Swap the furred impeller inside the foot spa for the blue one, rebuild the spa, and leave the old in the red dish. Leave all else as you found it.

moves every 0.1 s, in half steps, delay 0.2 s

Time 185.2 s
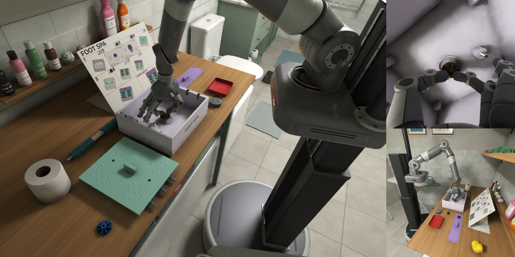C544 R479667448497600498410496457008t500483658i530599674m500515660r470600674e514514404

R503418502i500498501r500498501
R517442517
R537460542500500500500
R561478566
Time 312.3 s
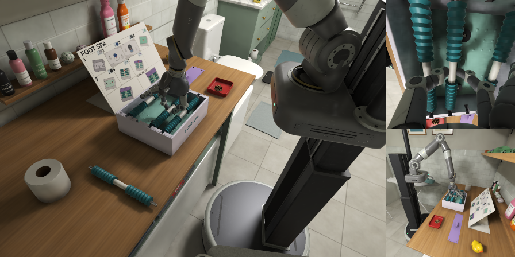C544 R486659444489599505413488549013t500485675i530626655m500521678r470626655e522504401

hold
hold
Rt500493500m500504499
Rt500493499
hold
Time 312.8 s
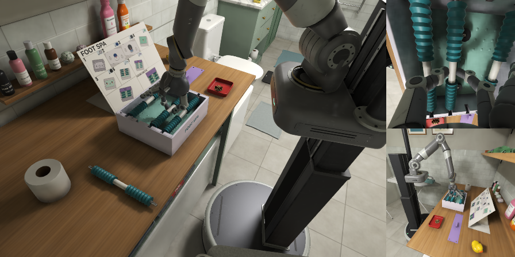C544 R487659444489599505413488549013t500485675i530626655m500521678r470626655e522504401

R502500501m500506500
Rt500499501m500506501
hold
Rm500503501
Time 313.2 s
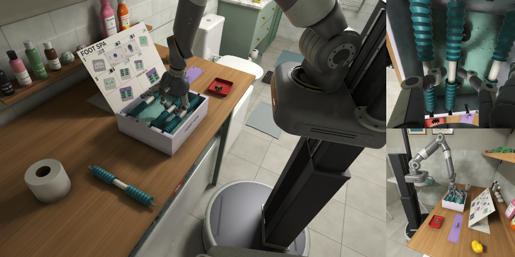C544 R487659444489599505413488549025t500479675i530626655m500527677r470626655e522504401

hold
hold
R500472500t500494500i500498502m500496500r500498502
R500442500
R500430497t500495500
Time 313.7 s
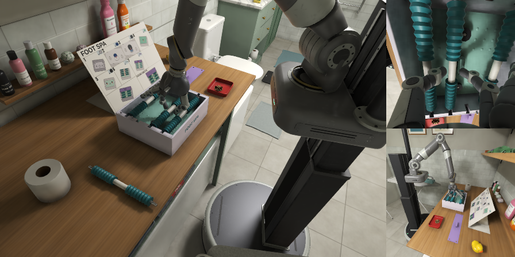C544 R487659444489599505413488548028t500479676i530626655m500530678r470626655e522504401

R499436492501496498500m500497500e535470462
R487452473501484498500e530478462
R474470447500470497500e524486468
R461486417500454497500e515494469
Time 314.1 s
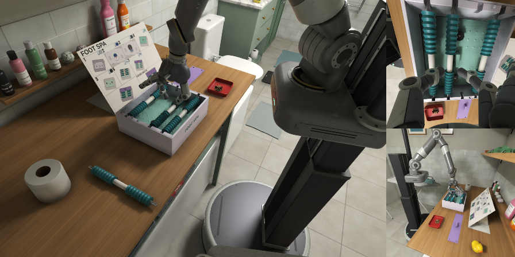C544 R486643441488599505411487544029t500474676i530624657m500525678r470625657e531495393

R451498397500444497500e506502468
R449508391500440497500e498510469
R449516391501438498500e491516471
R449520391500438500500e486522472
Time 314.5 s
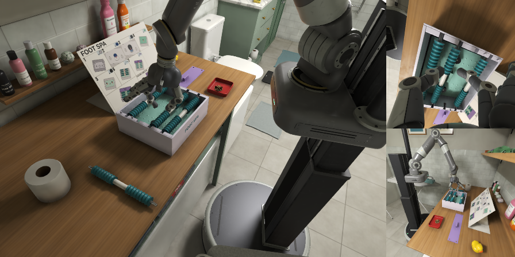C544 R476642420489599500401489505028t500473676i530624657m500525678r470625657e533495386

R449522391498440499500
R450528392498442499500
R450532392500440500500
R451536395500440500500
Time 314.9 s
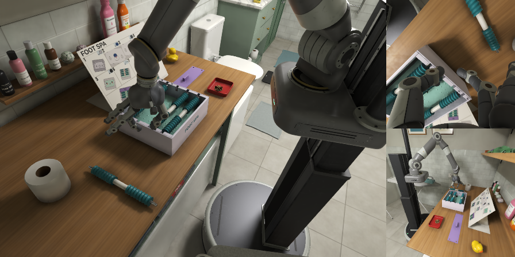C544 R466647399491600497407491464028t500473676i530624657m500525678r470625657e530500381

R451540395500444500500e469552468
R453546401500446500500e468560466
R459552411500450500500e467562474
R470550439499466502500e472554484
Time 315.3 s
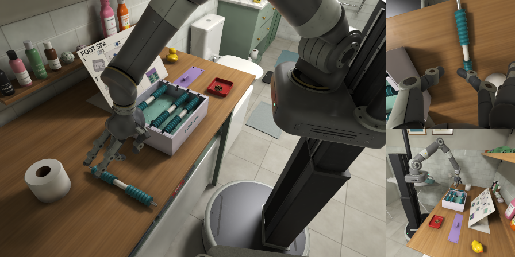C544 R455655375495600494432492427028t500473676i530624657m500525678r470625657e524510374

R483544465499482502500
R492524487499492502500
hold
hold
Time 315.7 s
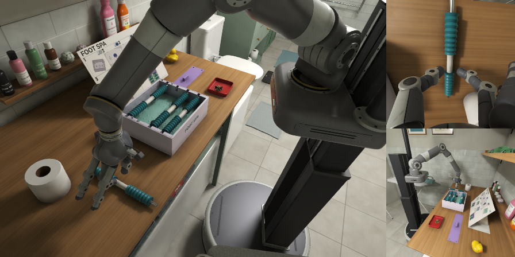C544 R449666362497600494452493413028t500473676i530624657m500525678r470625657e518522369

R502500501
R502506501
R500528500
R499550502
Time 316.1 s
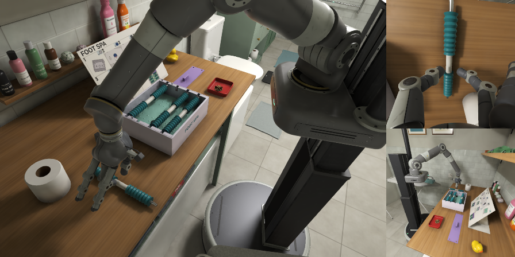C544 R449666362496600493452492413028t500473676i530624657m500525678r470625657e517523369

R499552502
R500538500
R503520500
hold
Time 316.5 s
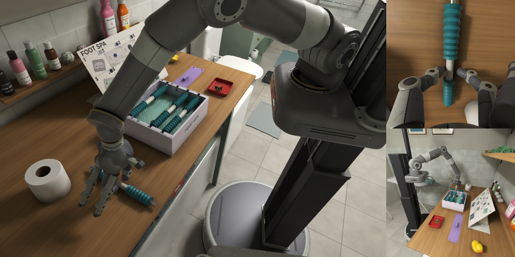C544 R449676363497600494452493413028t500473676i530624657m500525678r470625657e514529369

hold
hold
Rt500507500i500502498m500493498r500502498
Rm500491497
Rt500507500m500491497
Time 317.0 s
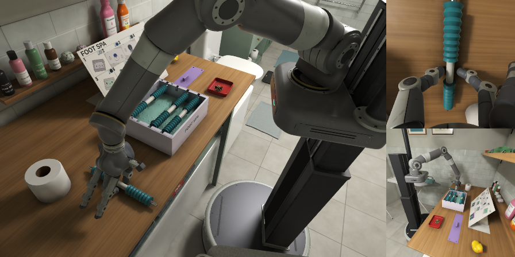C544 R449677363496600493452492413027t500474676i530625657m500524677r470625657e513531369

Rt500506500m500493498
Rt500507500m500493498
Rt500507500
Rt500508500
Rt500509499
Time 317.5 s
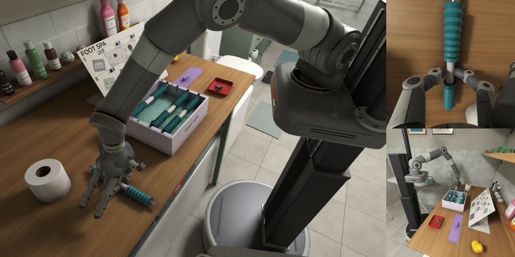C544 R449677363496600493452492413014t500480676i530626655m500517675r470626655e513531369

Rt500510497
Rt500511495
hold
hold
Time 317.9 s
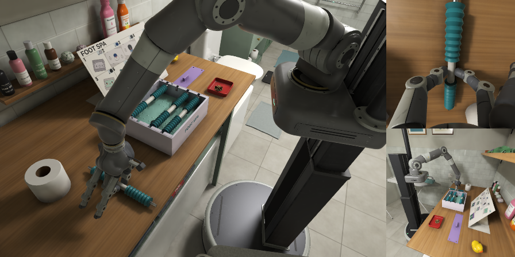C544 R449677363496600493452492413013t500483677i530626655m500519676r470626655e513531369

R499476502
R501448506500504500500
R506420522500512500500
R514406545500522500500e536428512
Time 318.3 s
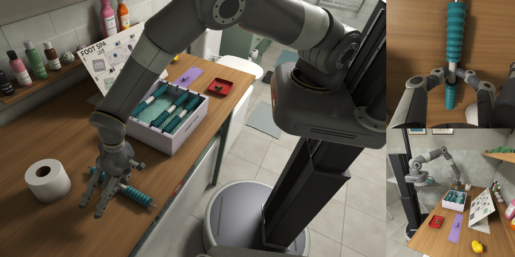C544 R449674363496600493451492413013t500485676i530626655m500521677r470626655e515526370

R520410571500534500500e538428515
R526422590500546497500
R530436601501552496500
R530448608502556497500
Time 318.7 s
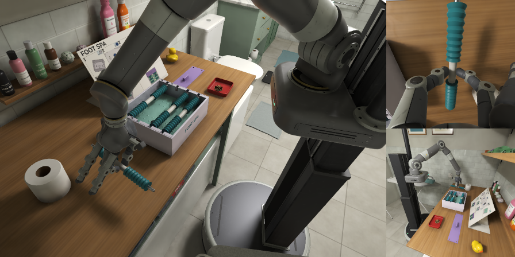C544 R452657372494600494438492422013t500485676i530626655m500521677r470626655e521514372

R532458612502558497500
R534466616501560498500e514476522
R533474618501560498500e507484520
R533478618501560496500e500492524
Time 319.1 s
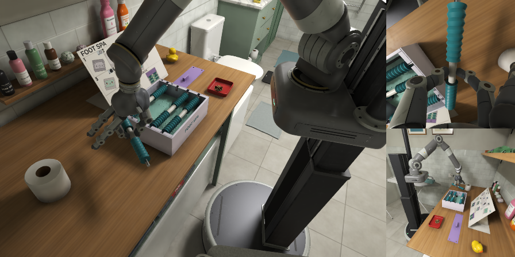C544 R458644396494600497411493455013t500485676i530626655m500521677r470626655e527503379

R532486620501560496500e493498527
R533494621501560498500e486504529
R534502619501560498500e479512532
R532510612500556497500e472522534
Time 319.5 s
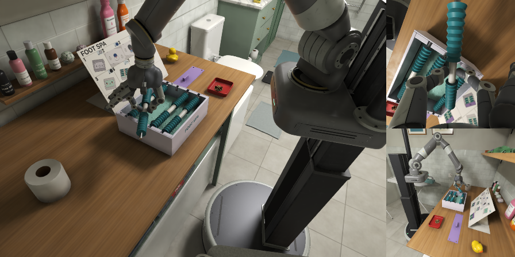C544 R466640423495600500400495501013t500485676i530626655m500521677r470626655e528501385

R524522592500546497500
R517532565501532498500
R508540533503516500500
R503542510
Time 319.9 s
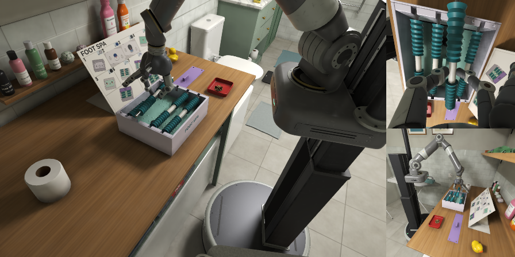C544 R473643449497600501411497545013t500485676i530626655m500521677r470626655e521507394

R502526501
R500506500500500500500
hold
hold
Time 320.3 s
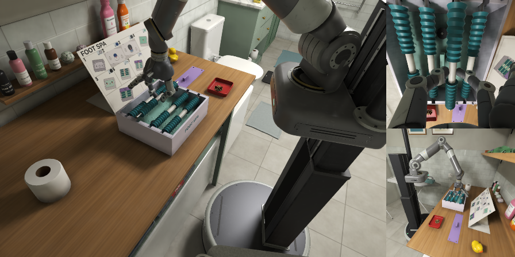C544 R474650451497600502413497549013t500485676i530626655m500521677r470626655e517510395

R502510497
R502522497500500503500
R503530500
R502530501500500500500
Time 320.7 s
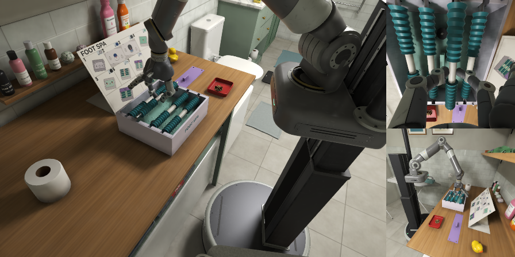C544 R474652451497600502413497549013t500485676i530626655m500521677r470626655e517511396

R500528500
R500522500
R500510500
hold
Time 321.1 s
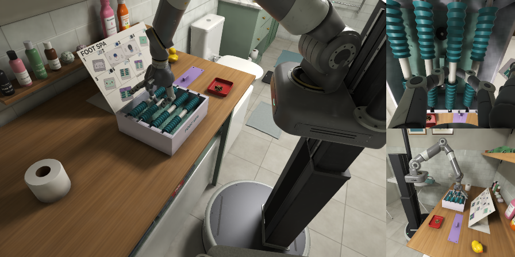C544 R474659451497600502413497549013t500485676i530626655m500521677r470626655e514515398

hold
R500500500
Rt500493500m500505500
Rt500494499m500504499
Rt500495498
Rt500495499m500505500
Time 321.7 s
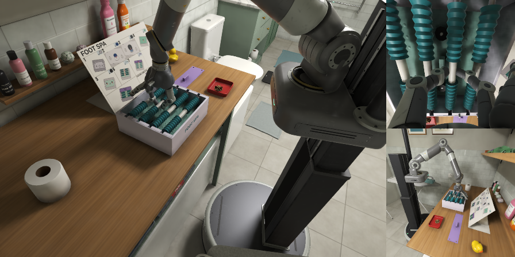C544 R474659451497600502413496549014t500485676i530626655m500522677r470626655e514515398

Rt500498500m500506501
Rt500499502m500505502
hold
hold
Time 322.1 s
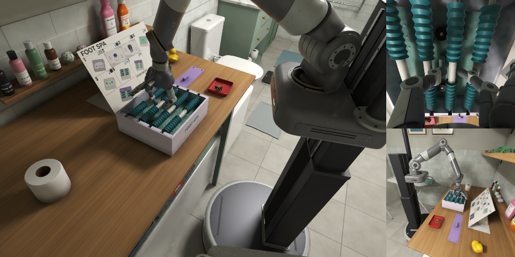C544 R474659451497600502413496549027t500479675i530626655m500529677r470626655e514515398

hold
hold
R500472500
R500446500e523470482
R501440498e524468480
